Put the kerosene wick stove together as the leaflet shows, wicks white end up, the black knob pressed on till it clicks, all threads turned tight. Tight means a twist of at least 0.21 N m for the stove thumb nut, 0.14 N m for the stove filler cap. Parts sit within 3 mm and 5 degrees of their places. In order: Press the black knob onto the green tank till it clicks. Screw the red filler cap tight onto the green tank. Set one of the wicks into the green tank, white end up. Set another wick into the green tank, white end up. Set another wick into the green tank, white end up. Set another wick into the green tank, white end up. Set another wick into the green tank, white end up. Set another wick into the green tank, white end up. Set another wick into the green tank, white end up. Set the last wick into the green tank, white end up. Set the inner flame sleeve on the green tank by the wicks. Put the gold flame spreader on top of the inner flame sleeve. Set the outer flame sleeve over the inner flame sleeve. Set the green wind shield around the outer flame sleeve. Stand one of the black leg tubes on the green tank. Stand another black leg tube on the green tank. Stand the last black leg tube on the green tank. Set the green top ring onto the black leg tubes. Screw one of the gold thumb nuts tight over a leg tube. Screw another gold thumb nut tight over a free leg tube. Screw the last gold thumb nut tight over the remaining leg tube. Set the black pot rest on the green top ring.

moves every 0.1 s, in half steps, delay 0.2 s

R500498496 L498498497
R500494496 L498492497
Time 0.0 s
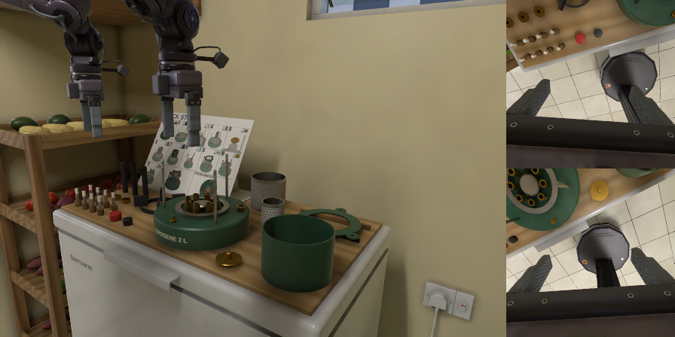C515 R467531416500600500557500418110e459433337 L402536464500600500557500418110e334446436

R498480497e500486504 L501480497e504482503
R498464497e500468504 L501464497e505466504
R501452497e497460504 L498452497e504456503
R500450496e497460504 L498450497e502456499
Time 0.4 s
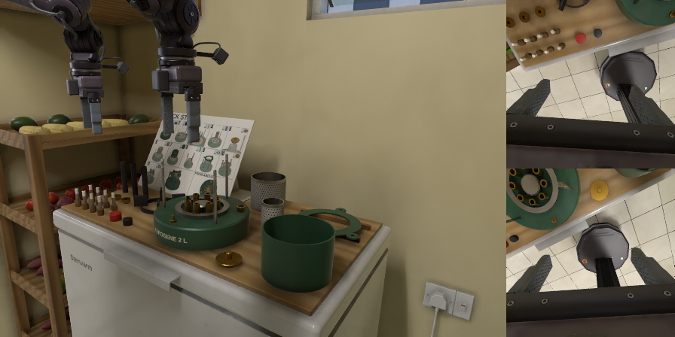C515 R467527416500600500557500418110e459432337 L402533464500600500557500418110e334445435

R498456497e500462504 L500454496e504458503
R499458498e500462504 L500456496e505460504
R501462497e501464506 L500462496e505460504
R501474497e503468510 L499476498e505466509
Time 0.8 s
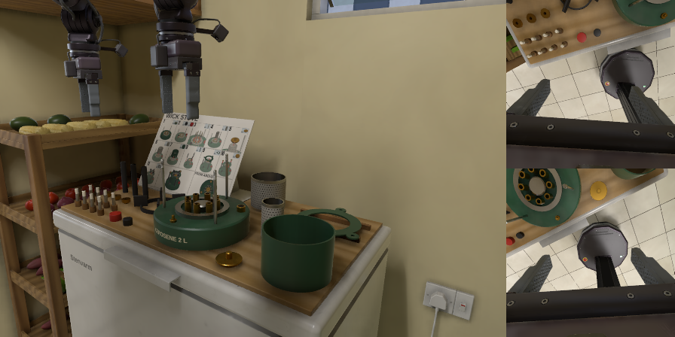C515 R467517416500600500557500418110e458422337 L402523464500600500557500418110e334435435

hold
hold
L500498496
hold
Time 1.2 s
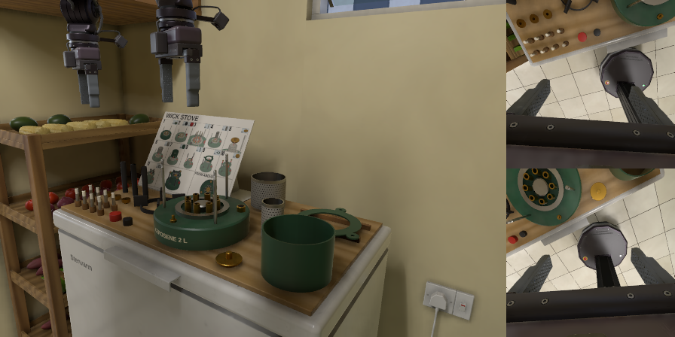C515 R467513416500600500557500418110e459415338 L402518464500600500557500418110e334429436

hold
R499498494 B501499502
B506497511
B513494526
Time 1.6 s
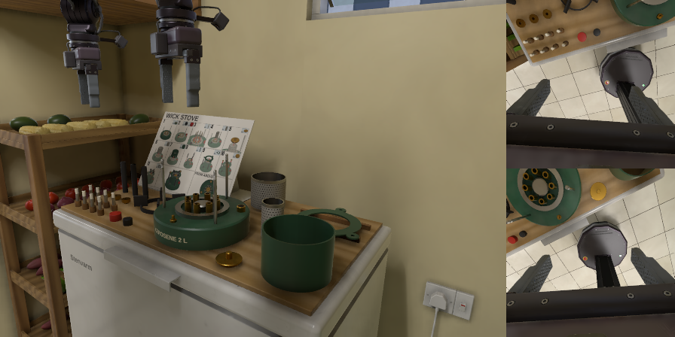C515 R467513416500600500557500418110e459416338 L402518464500600500557500418110e334429436

B521490541
B527487552
B532485561
B535484567
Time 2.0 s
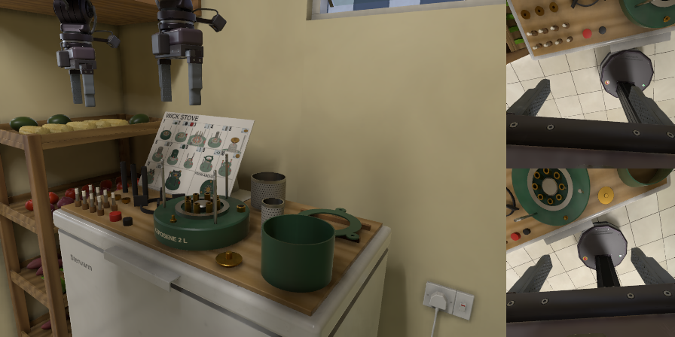C515 R466513424500600500565500424110e464416344 L397518465500600500565500424110e333429433

B537483571
B536484570
B534485566
B530486558
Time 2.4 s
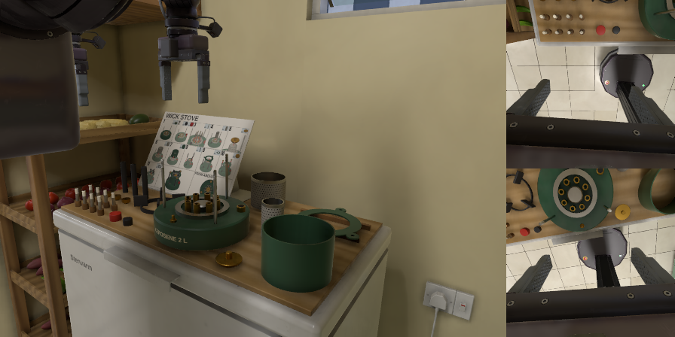C515 R464513442500600500579500439110e478416362 L388518468500600500579500439110e331429423

B525489548
B518492535
B510495521
hold
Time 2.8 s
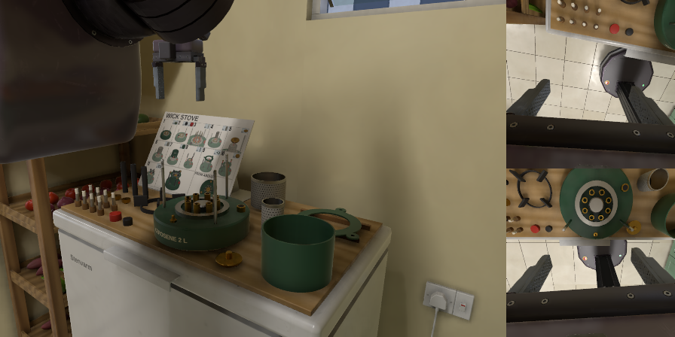C515 R459513456500600500588500453110e486416381 L379519469500600500588500453110e331429413

hold
hold
hold
hold
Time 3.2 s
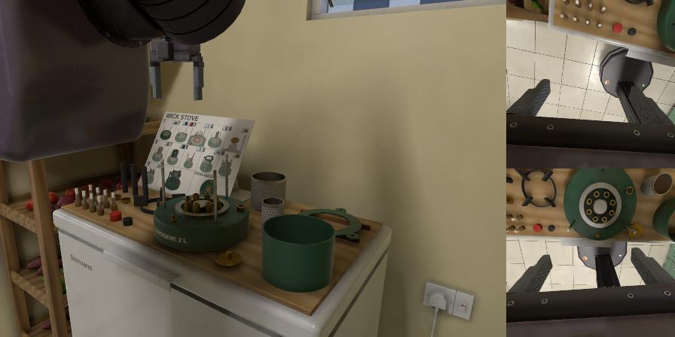C515 R457513457500600500589500455110e487415384 L377518468500600500589500455110e330429411

hold
E488504
E463511
E436519
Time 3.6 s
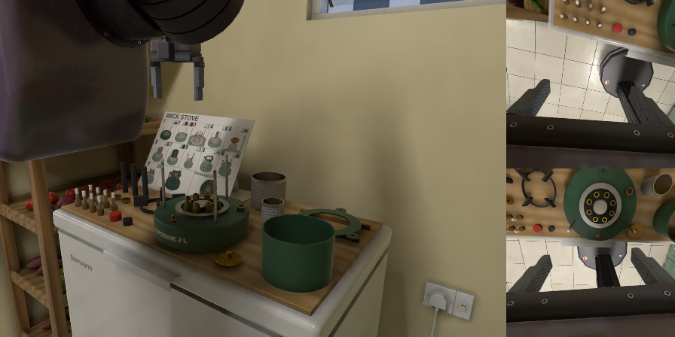C515 R457513458500600500589500455110e487416384 L377519469500600500589500455110e331429412

E423523
E433520
R501498498
hold
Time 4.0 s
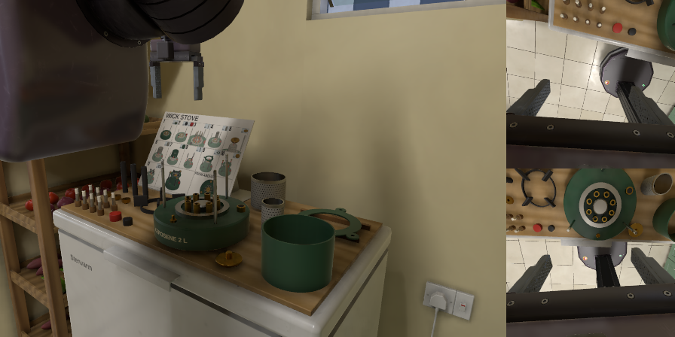C515 R457513457500600500589500455110e487416384 L377518468500600500589500455110e331429411

hold
hold
hold
hold
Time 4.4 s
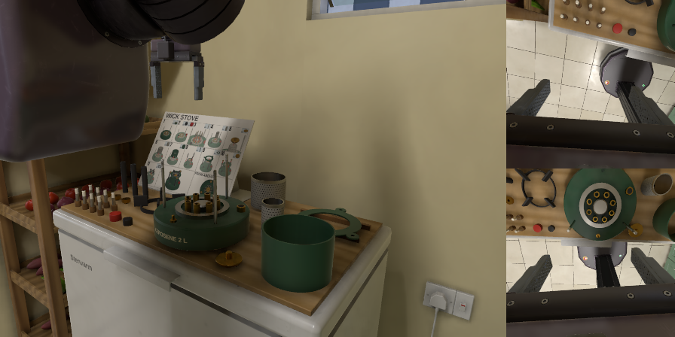C515 R457513457500600500589500455110e487416384 L377518468500600500589500455110e331429412

hold
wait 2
L499498496501500497500
L495500498500500496500
L492502497500498496500
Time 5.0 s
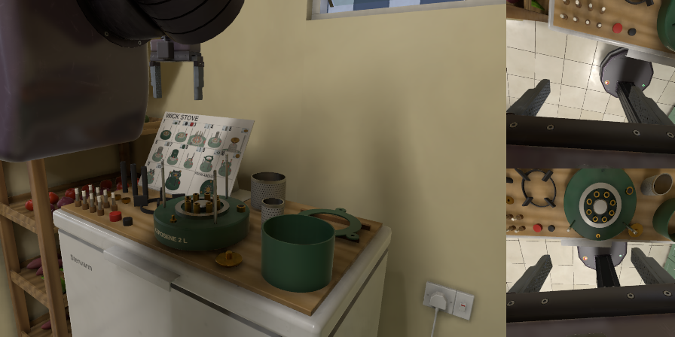C515 R457513457500600500589500455110e487416384 L377518468500600500589500455110e331429412

L493504499501498493500e482520498
L493504499501500491500
L493506499500500489500e477530496
L495510498500500489500e473538498
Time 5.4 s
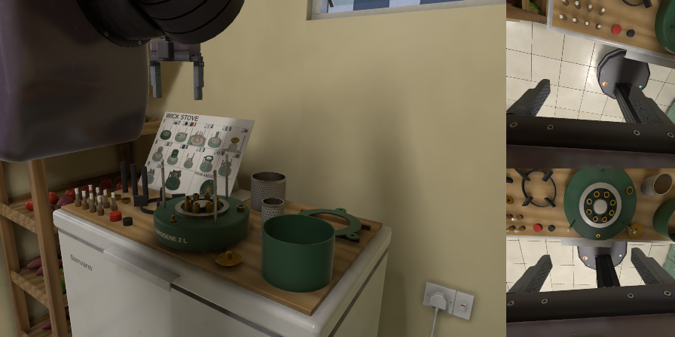C515 R457513457500600500589500455110e487415384 L376519469503600500590497456110e328432410

L495512498501502487500e474540495
L499514496500502485500e474542495
L504518494500504485500e474548500
L509522496500506485500e475552503
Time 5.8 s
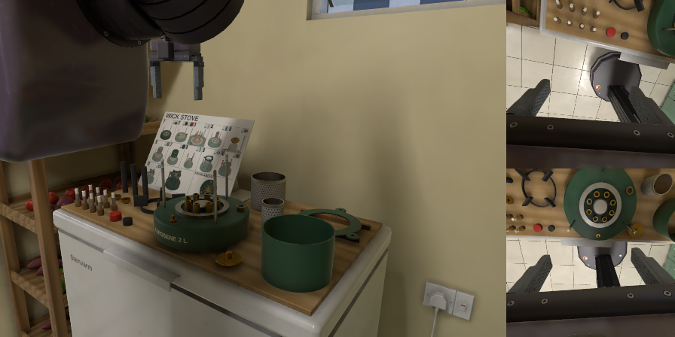C515 R457513457500600500589500455110e487416384 L374522469514599500589488455110e322439408

L514524497500508485500e480556510
L522526496500512483500e481558512
L528526495500516483500e483560516
L535526495500518485500e488562524
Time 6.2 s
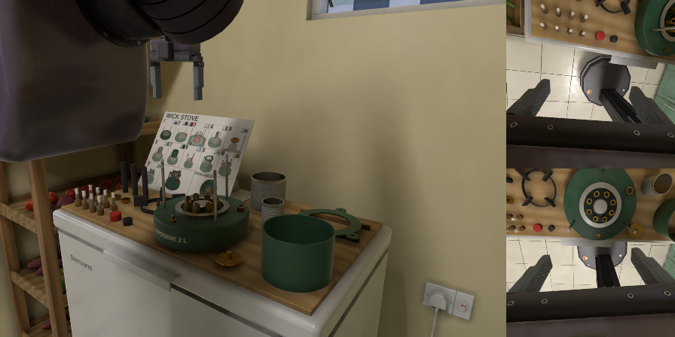C515 R457513457500600500589500455110e487416384 L376527469526597499584477451110e316450407

L541526494500520485500e495560530
L547524494501522487500e499556535
L552522495502526488500e504552542
L553520494504528490500e511546543
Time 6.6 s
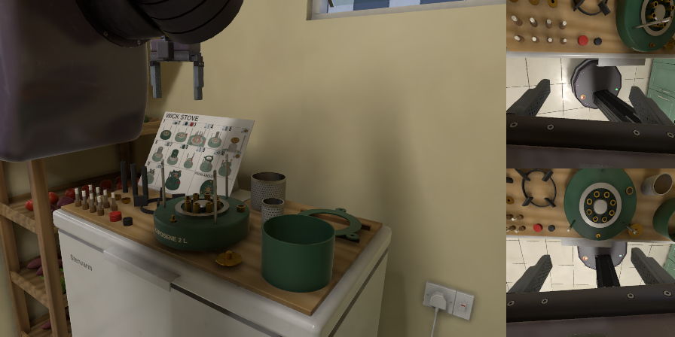C515 R457513457500600500589500455110e487416384 L383533468537593494573467441110e314463411

L553518492505530491500e513540544
L553514494506532493500e521530552
L552510495507534497500e523520553
L545508495509534501500
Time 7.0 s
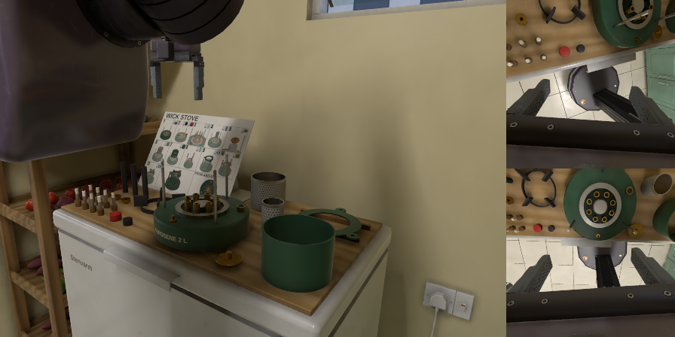C515 R457513457500600500589500455110e487416384 L395538468543590488556463426110e316473420

L539508495510534503500
Re496504506 L534504499512532504500e529498546
L527502502511532506500e530484544
L520498507515534511500e536474546
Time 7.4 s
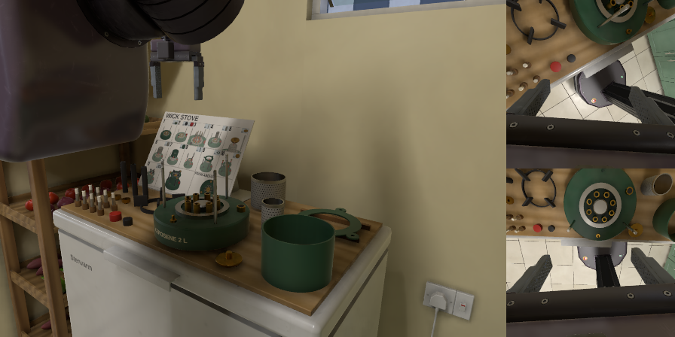C515 R457513457500600500589500455110e487416384 L405540467540590483534468412110e321477431

L513498510516532513500e533470541
L507496512514528514500e531472535
L499492513514526514500e528470528
L493490516514524514500e526466522
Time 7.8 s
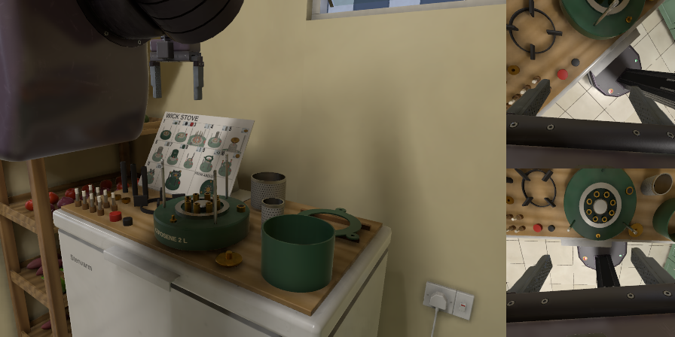C515 R457513457500600500589500455110e487415384 L409541469529594483514479403110e328473440

L490490517514520514500e526460517
L487488516512516515500e523464515
L485486517511514513500e522470511
L483488517510512513500e518468508
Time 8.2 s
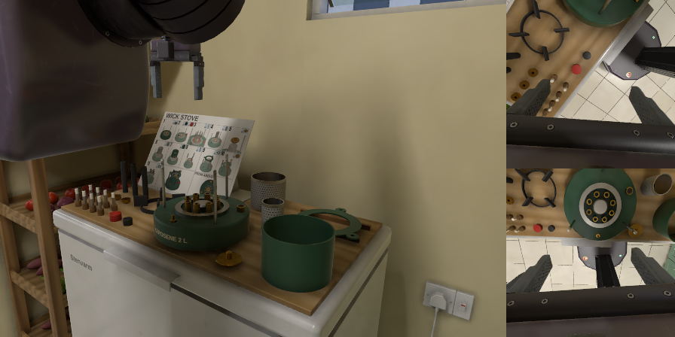C515 R457513457500600500589500455110e487415384 L408540473518598488499488401110e333465444

L483486517509510512500e517470506
L484486515508508510500e514474503
L487488510508508510500e512478502
L490490506506506509500e510482503
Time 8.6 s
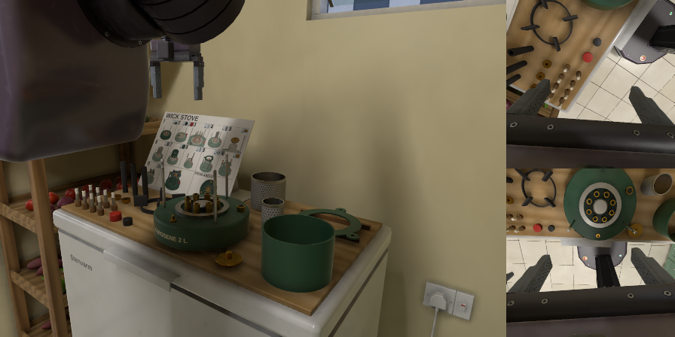C515 R457513457500600500589500455110e487415384 L404537477507600495489495401110e336459446

L495492504504504505500e508488503
L496496501e505494502
hold
hold
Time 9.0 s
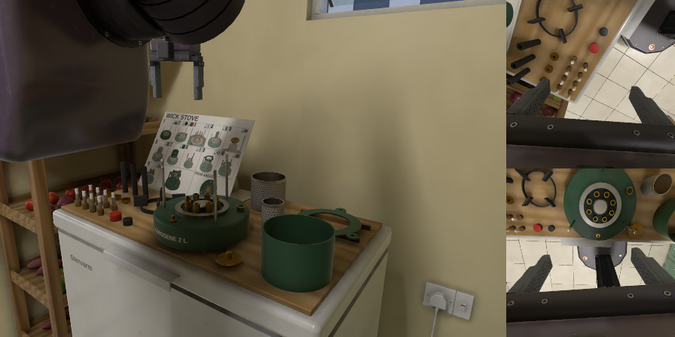C515 R457513457500600500589500455110e487415384 L401535481500600500484500401110e338455446

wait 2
L502498495
L501496493
L501496493
hold
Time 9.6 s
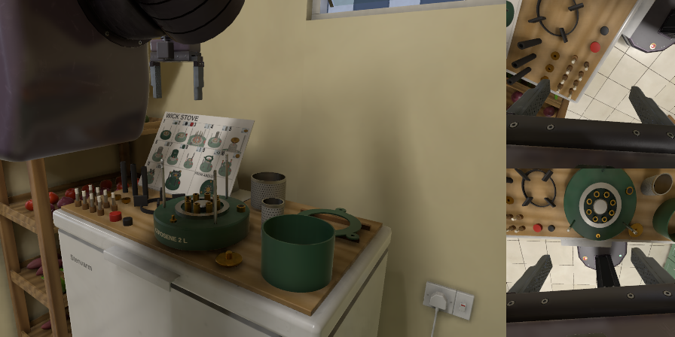C515 R457513457500600500589500455110e487415384 L401535481500600500484500401110e338455446

hold
R503496497500528500460 L504496494500500500460
R508492493500560500460 L509498490500500500460
R517490489500584500460 L517526484500500500460
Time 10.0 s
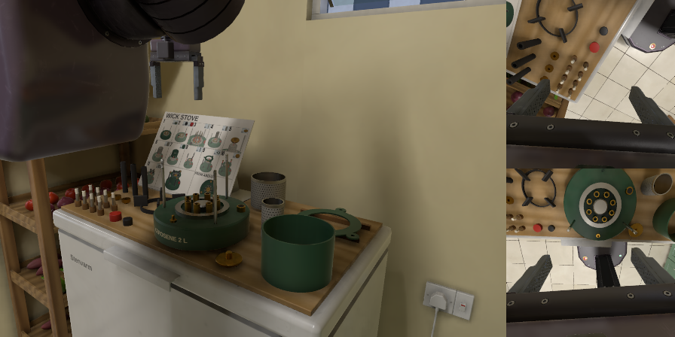C515 R457513457500600500589500455110e487415384 L401535480500600500484500401110e338455445

R530490484500600500500 L526558479
R541496479500606500500 L532580477501500502460
R551500476500608500473 L533590476500500500460e536514531
R562504471500608500500 L533594476502500499472e537528533
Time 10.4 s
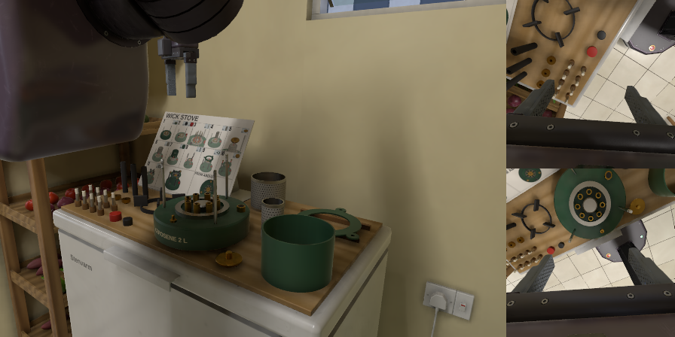C515 R461511456500600500548500412096e494416385 L405541478500600500484500401090e340456448

R568508466500608500500 L530594477e535542533
R575512461500608500500 L527596476e530558531
R581516459500608500500 L526594479e533566528
R587520459499610498500 L524596480e538562526
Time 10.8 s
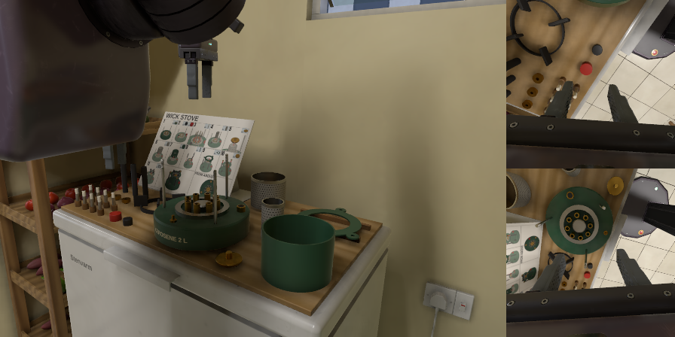C515 R474512450499600500467500405070e509419382 L412562473499600500484500401048e348462455

R591520457499608498500 L521592483e534556521
R594522456500608500500e536514483 L513572489e524550512
R596528453500610500500e567536458 L504550494
R596528453502608499500e577552454 L499524498
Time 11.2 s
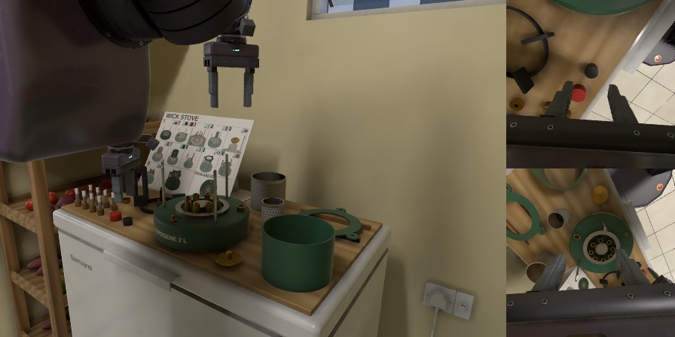C515 R493516442500600500408500461069e527424375 L417583469499600500484500401048e355475460

R597530453500608500500e563546453 L500504496500500500500
R594530456500608500500e551538454
R593534457500608500500e545542456
R587534459499608498500e539542458
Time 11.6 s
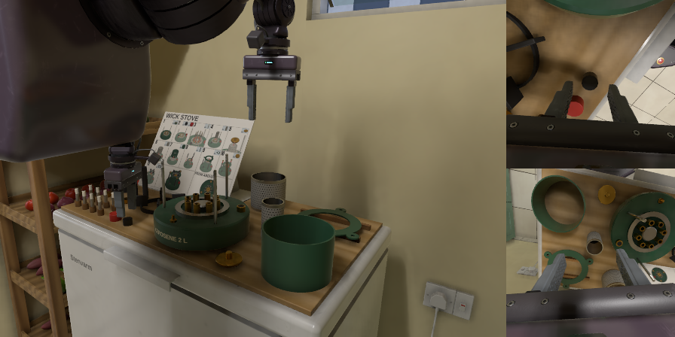C515 R514523433500600501409499542069e541432364 L418590469500600500484500401048e356480461

R580534462499608498500e533540463
R575534466500608500500e527540466
R567534469500608500500e523540471
R557534471500608500500e517534478
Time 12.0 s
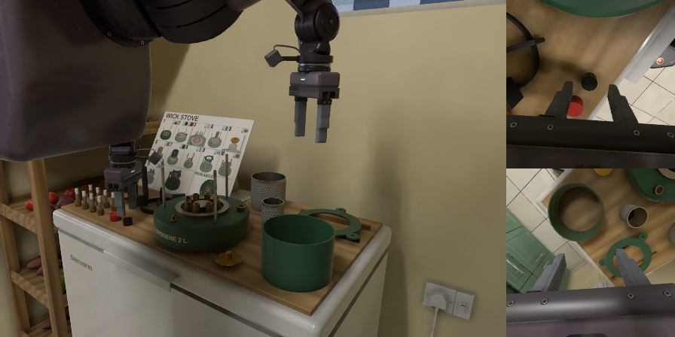C515 R534531424500600500470499595069e551442353 L418590469500600500484500401048e356480461

R549532476499608498500
R538532481499608498500
R526530485500604500500 L498500501
R514524492500582500500e505514502
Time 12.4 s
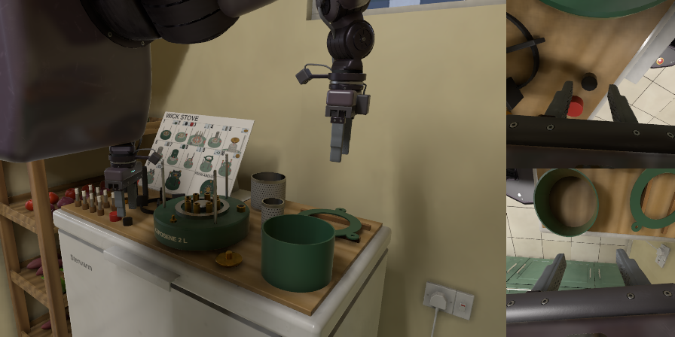C515 R547539418500600501550500586069e555450346 L418590468500600500484500401048e356480461

R505516496500558500500
R499506498500532500500
hold
hold
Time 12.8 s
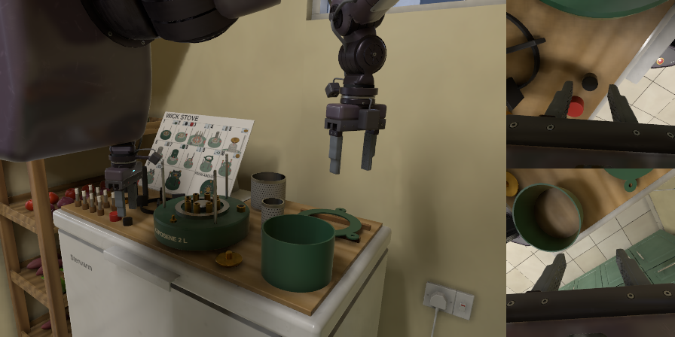C515 R552544416500600500592500540069e557454345 L418590469500600500484500401048e357480461

hold
hold
R497498497 L497500499
R496496495 L496500500
hold
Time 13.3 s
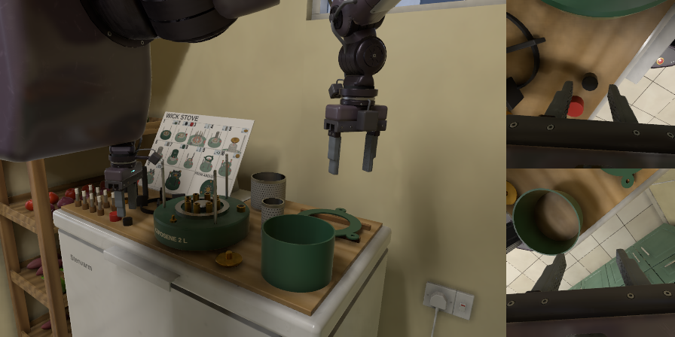C515 R551545416500600500594500535069e557455345 L418590469500600500484500401048e357480461

hold
hold
R497500499 L500516500500500500490
L500532500
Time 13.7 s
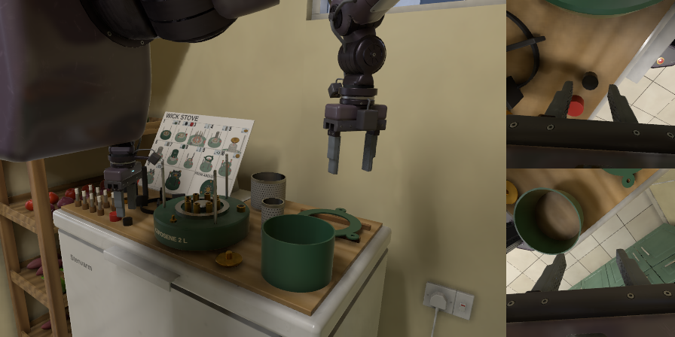C515 R551544416500600500593500535069e557455344 L417591469500600500484500401048e356480461

L499536498499500498500
L497530499
L497516497
L499504498
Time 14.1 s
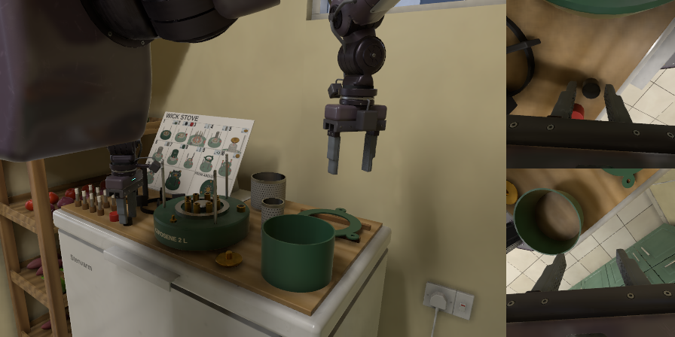C515 R551545416500600500593500535069e557455344 L418597469500600500484500401038e358482461

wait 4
L497498499500500500462
hold
hold
hold
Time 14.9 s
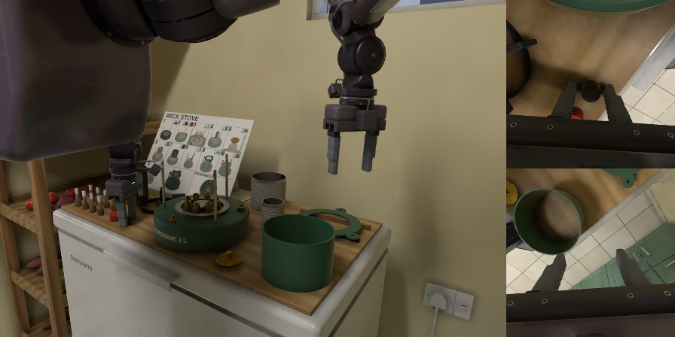C515 R551545416500600500593500535069e557455344 L417598469500600500484500401038e358484461

hold
hold
hold
hold
